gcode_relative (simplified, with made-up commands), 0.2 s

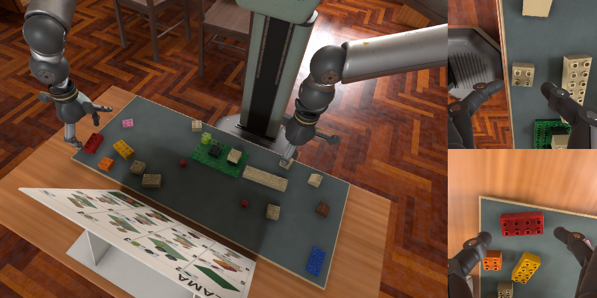R 640 -328 64, 0 0 -100, -97 -26 0, 77, tips 0 -48 145, 23 100 131, 0 47 147, -23 101 131. L 417 228 64, 1 0 -100, 100 -9 1, 46, tips 0 32 145, 23 -103 129, 0 -31 146, -23 -102 129. Base. Camera 922 233 688, -55 -23 -80, -45 89 5

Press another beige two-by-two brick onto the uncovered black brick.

T1 G91 G1 X0.0 Y0.0 Z0.0 A0.0 B0.0 C0.0 S77.6
T2 G91 G1 X0.0 Y0.0 Z0.0 A0.0 B0.0 C0.0 S46.0
